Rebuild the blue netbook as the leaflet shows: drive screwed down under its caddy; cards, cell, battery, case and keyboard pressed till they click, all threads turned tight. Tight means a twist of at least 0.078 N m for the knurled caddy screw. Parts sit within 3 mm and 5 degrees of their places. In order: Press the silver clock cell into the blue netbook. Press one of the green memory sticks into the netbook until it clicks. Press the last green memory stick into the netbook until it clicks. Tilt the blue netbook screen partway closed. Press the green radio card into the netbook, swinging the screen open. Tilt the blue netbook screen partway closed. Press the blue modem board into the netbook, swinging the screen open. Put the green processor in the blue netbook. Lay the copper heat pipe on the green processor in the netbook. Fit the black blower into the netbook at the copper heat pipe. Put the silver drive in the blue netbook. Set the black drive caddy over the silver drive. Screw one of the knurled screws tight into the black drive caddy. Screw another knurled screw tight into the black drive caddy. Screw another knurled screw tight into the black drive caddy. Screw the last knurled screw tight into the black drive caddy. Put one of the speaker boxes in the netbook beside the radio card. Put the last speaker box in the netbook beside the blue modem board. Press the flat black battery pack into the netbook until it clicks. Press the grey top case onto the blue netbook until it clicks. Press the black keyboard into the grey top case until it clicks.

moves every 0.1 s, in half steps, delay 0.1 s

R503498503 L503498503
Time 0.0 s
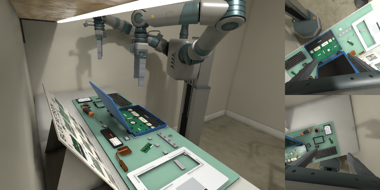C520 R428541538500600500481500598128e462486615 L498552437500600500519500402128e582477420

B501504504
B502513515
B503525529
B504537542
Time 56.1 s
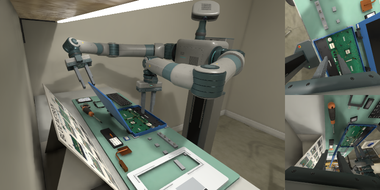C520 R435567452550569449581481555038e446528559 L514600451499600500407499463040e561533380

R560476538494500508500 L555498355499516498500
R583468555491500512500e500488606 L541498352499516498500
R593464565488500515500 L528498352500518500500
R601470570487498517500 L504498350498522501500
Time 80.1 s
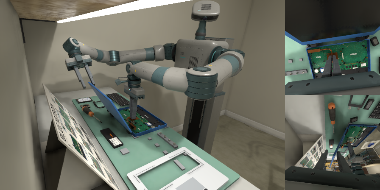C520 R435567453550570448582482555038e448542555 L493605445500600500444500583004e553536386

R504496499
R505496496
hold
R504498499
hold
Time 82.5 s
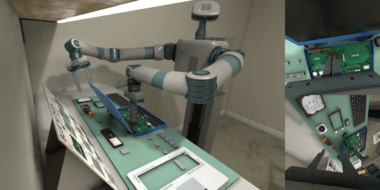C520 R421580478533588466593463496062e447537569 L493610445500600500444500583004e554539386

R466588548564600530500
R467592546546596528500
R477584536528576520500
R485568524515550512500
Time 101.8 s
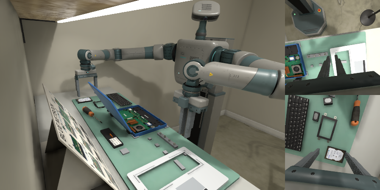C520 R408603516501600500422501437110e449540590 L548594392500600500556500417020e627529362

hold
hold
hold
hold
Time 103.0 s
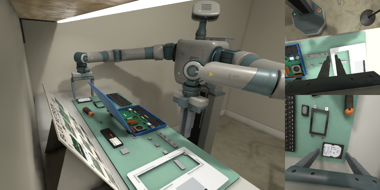C520 R403607517500600500417500444110e449541589 L548594392500600500556500417020e627529362

hold
R502510499
R502522499
R503530501
R503528501
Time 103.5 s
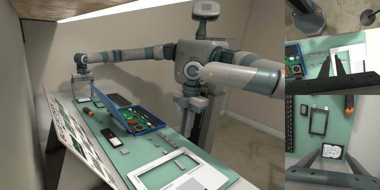C520 R403610516500600500417500444110e449542588 L548594392500600500556500417020e627529362

hold
hold
hold
R503498501500502500460
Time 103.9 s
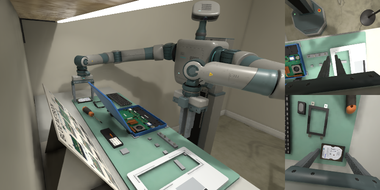C520 R403613516500600500417500444110e449544588 L548593392500600500556500417020e627529362

R501498502500502500460
R501498502498500501490
R501498502498500501490
R503498501500500500490
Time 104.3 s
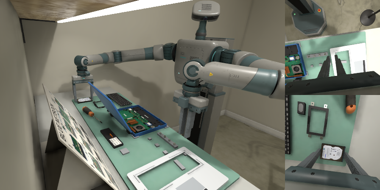C520 R403613517500600500417500445099e449544588 L548594392500600500556500417020e627529362

hold
hold
hold
hold
R503476501 L488504521
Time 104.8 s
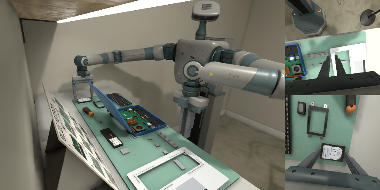C520 R403613517500600500417500445099e449544588 L548594392500600500556500417020e627529362

R506454500500494500500 L471512544
R531430487498472501500 L449522578
R565426473500444500500 L434528602
R599440456500414500500 L426538615
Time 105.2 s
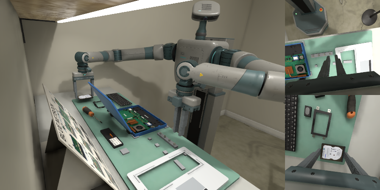C520 R406605515499600500422499437099e449541589 L542596401500600500556500417020e620531362

R624460448501394497500 L428544613
R639480442501386497500 L443548590
R644490438501384497500 L460542565
R644496434499390498500 L480530535e462516512
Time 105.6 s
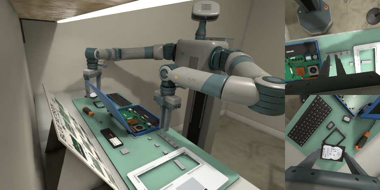C520 R426599506499600500472500404099e449539589 L530604418501600499556499417020e598537365

R645498429499396498500 L493512515
R641498424499410498500e492506429
R637498419499422498500e492504412
R630498411499438498500e495506396
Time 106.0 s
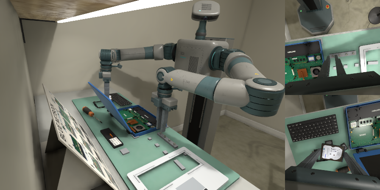C520 R450599494499600500532500405099e448540580 L528607421500600500556500417020e593539366

R624502407499454498500e500510381
R618508401500472500500e507514370
R607518400500484500500
R581530418500494500500
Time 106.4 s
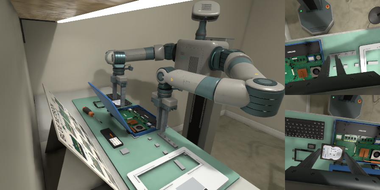C520 R471600478499600500555500417099e447541561 L528607421500600500556500417020e593539366

R556538444499500498500
R528528471
R511514490
L501498504
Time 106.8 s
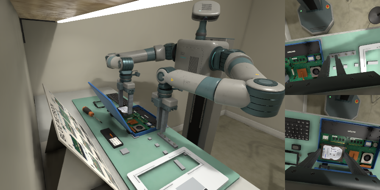C520 R480605468500600501556500417099e450545547 L528607421500600500556500417020e593539366

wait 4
R501498504
hold
R501498504
hold
hold
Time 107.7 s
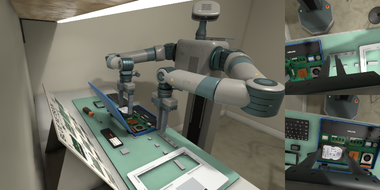C520 R480606468500600500556500417099e450546547 L529607421500600500556500417020e593539366

R501512502
R501526502
R501534502
R501528502
hold
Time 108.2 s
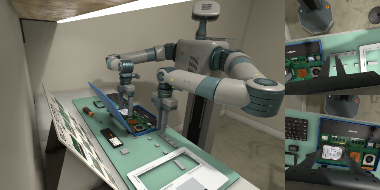C520 R480609468500600500556500417099e451548547 L529607421500600500556500417020e593539366

R501506504
hold
R501500504500500500500
hold
R501500504500500500510
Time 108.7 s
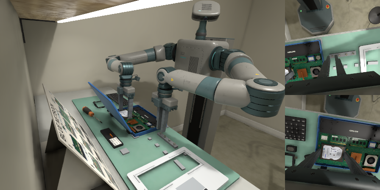C520 R480611468500600500556500417099e451549547 L529607421500600500556500417020e593539366

R501500504500500500506
hold
hold
R501496502
R501480502
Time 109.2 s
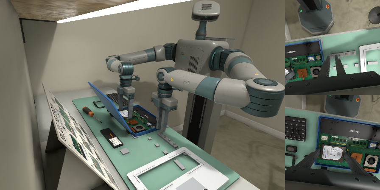C520 R480611468500600500556500417105e451549547 L528607421500600500556500417020e593539366

R499462503
R482452515
R461452533500502500500
R431462556
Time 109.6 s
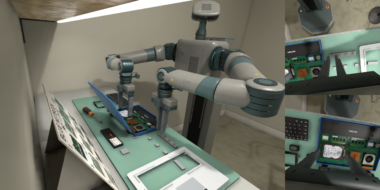C520 R480607469500600500556500417105e450546548 L529607421500600500556500417020e593539366

R410474575500502500509
R396486584
R391492588500502500500
R391496588
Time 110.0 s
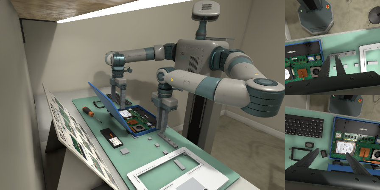C520 R465602479500600500555500417114e448542562 L528607421500600500556500417020e593539366

R393500587500502500500
R394508584
R399518580501502502500e507492574
R421528564501502502500
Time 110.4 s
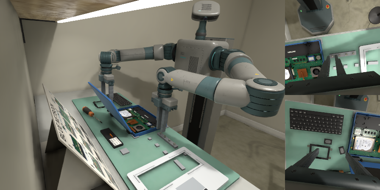C520 R446602494501600500555499416114e448541579 L528607421500600500556500417020e593539366

R446530545
R474522522
hold
R499502503
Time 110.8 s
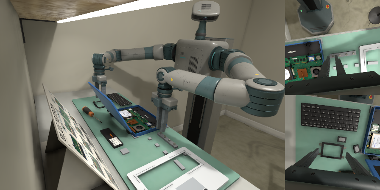C520 R435607503501600500554500416114e449541587 L528607421500600500556500417020e593539366

hold
hold
R503512501
R502526499
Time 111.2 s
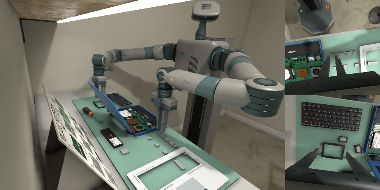C520 R435607503500600500554500416114e449541587 L528607421500600500556500417020e593539366

R504534499
R502530499
R503520501
hold
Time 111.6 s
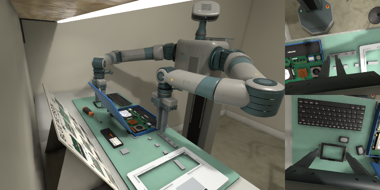C520 R435613503500600500554500416114e449544587 L528607421500600500556500417020e593539366

hold
hold
R502498499500502500460
R502498499500502500460
R503498501500500500460
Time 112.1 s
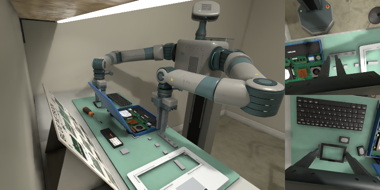C520 R435614503500600500554500416105e449544587 L528607421500600500556500417020e593539366

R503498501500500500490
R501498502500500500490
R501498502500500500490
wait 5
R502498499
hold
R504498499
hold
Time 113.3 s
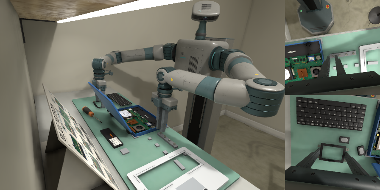C520 R435614503500600500554500416104e449544587 L528607421500600500556500417020e593539366

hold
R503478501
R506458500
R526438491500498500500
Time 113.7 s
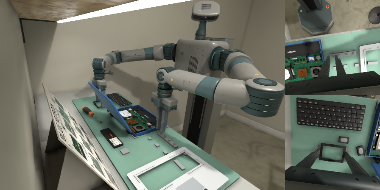C520 R435612503500600500554500416104e449544587 L528607421500600500556500417020e593539366

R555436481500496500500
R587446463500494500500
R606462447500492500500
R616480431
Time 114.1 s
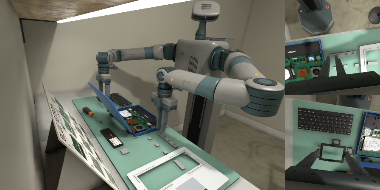C520 R445602499499600500555500417105e448540585 L528607421500600500556500417020e593539366

R614490421
R608496411e497506389
R602500404499502498500
R597508404
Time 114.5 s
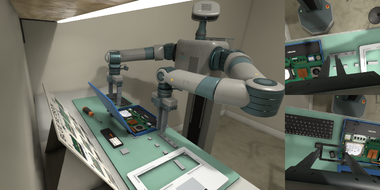C520 R464601485500600500557500418104e447541570 L528607421500600500556500417020e593539366

R591518408500502500500
R572526428
R550530450
R527522475
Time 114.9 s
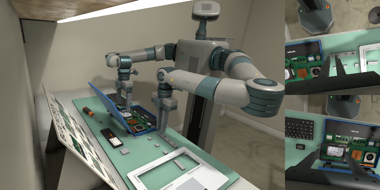C520 R478604470500600501556501417104e449544550 L529607421500600500556500417020e593539366

hold
hold
R501500502
hold
hold
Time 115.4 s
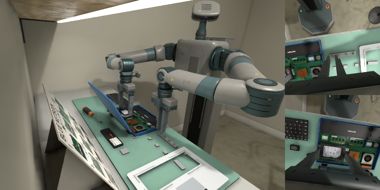C520 R480607468500600500556500417104e450546547 L528607421500600500556500417020e593539366

hold
hold
R499498504
hold
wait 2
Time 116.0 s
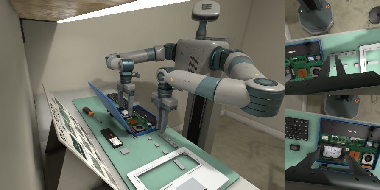C520 R480607468500600500556500417104e450546547 L529607421500600500556500417020e593539366

R503510501 L503508501
R503522501 L502518499
R503526501 L502524499
R501522502 L501522502
R501512502 L501514502
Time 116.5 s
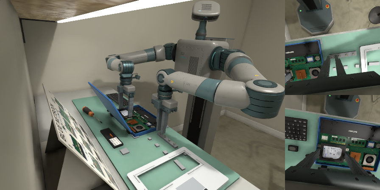C520 R480610468500600500556500417104e451548547 L529609421500600500556500417020e593540366

hold
hold
hold
L501498502500500500480
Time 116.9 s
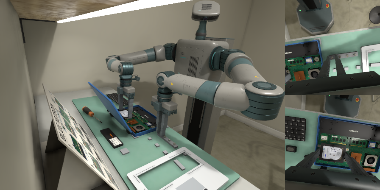C520 R480611468500600500556500417104e451549547 L529611421500600500556500417020e593541366

hold
hold
hold
hold
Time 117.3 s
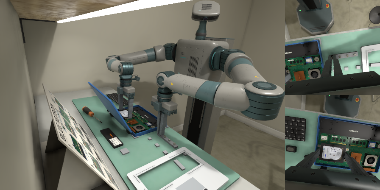C520 R480611468500600500556500417104e451549547 L529611421500600500556500417008e593541366

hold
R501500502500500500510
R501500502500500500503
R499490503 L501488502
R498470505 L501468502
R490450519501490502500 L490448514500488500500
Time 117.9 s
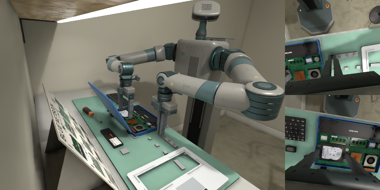C520 R480611468500600500556500417107e451549547 L529611421500600500556500417008e593541366

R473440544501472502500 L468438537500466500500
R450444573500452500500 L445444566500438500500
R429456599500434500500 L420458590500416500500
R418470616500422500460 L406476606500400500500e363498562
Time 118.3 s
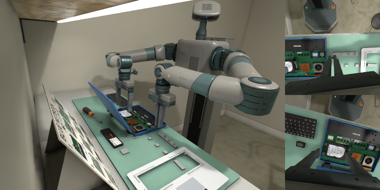C520 R476602473499600500567500426107e449543554 L524602426500600500569500428009e586538368

R415478624500418500460 L400490612500394500500
R415484626500416500460 L400500612500392500500
R415486626500416500471 L402510611501392502500
R415486624502416499500e519474631 L416520598501406502500
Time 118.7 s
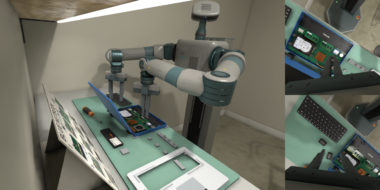C520 R459598497500600499596500471039e448538584 L505600446501600500599499489008e556539384

R415486624503416501500 L435530574499428503500
R414484622501416502500 L460528544499454503500
R418486621501416502500 L484520521
R426486607501424502500 L496506506501492504500
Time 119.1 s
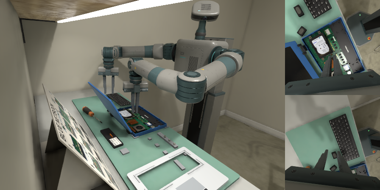C520 R446596515500600499599500514038e451534600 L494604458501600499596499528008e547542393

R440488587501438502500
R459492559503458501500
R479494531
hold
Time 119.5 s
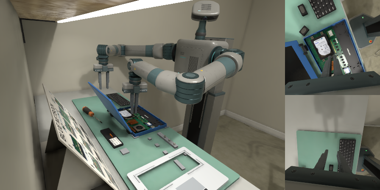C520 R434594532500600499586500551038e457532614 L493605459500600500595500531008e547543393

hold
hold
hold
hold
L504498499
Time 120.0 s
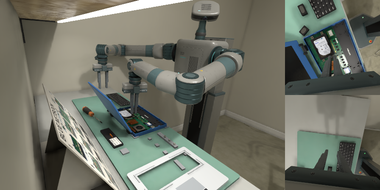C520 R433594533500600500584500554038e457532615 L493605459500600500595500531008e547543393

R505498496 L505498496
hold
hold
hold
hold
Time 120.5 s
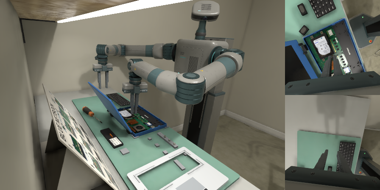C520 R433594533500600500584500554038e457532614 L494605458500600500595500531008e547543393

L503508501500492500500
L502518499500486500500
L502524499500486500500
L502522499500498500500
L502514499500542500500
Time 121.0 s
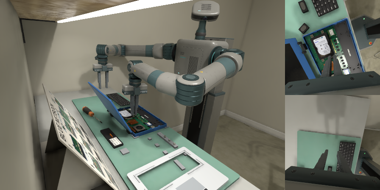C520 R433594533500600500584500554038e457532614 L494607459500600500593500537008e547545393

L502508499500590500500e497486499
L504508499500626500500
R502498499 L504508499500638500500
L504508499500642500500
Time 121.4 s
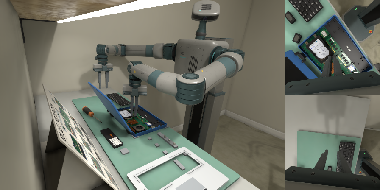C520 R434594533500600500584500554038e457532614 L493608459500600500600500497008e547543393

L504508499500642500500
L504508499500644500500e497482499
L504508499499644498500
L502502499500642500500
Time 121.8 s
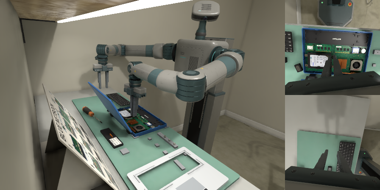C520 R434594533500600500584500554038e457532614 L494609458500600500564500423008e547540392

L504502499498642501500
L504502499498642501500
L504502499498642501500
L504502499500642500500e496484501
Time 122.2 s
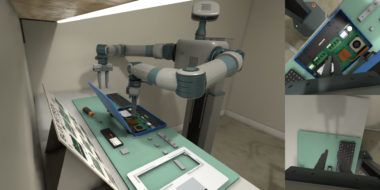C520 R433594533500600500584500554038e457532614 L493609459500600500485500401008e547538392

L504502499500642500500
L504502499500642500500
L504502499498642501500
L503502497498642501500
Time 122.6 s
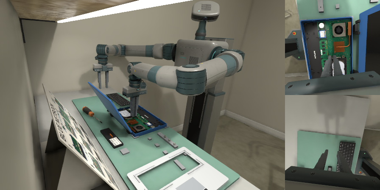C520 R434594533500600500584500554038e457533614 L494609459500600501416500446008e546535392

L503502497498642501500e495486504
L501502497498642501500
L501502497498642501500
L501502497500642500500
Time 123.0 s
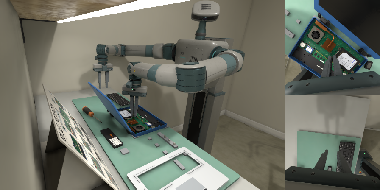C520 R434594533500600500584500554038e457532614 L494609459500600500404500527008e546533392

L501502497500642500500
L501502497500642500500e498488501
L501502497501642502500
L501502497501642502500
